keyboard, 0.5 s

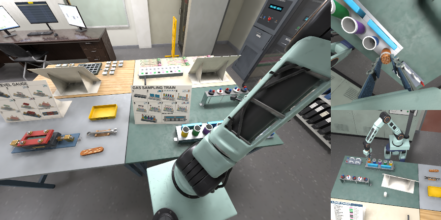R 425 588 363, 0 100 -1, 41 1 91, 33. Base. Head -16 52. Camera 754, 0 79 62, 100 0 0

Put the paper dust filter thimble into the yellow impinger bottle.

> z11
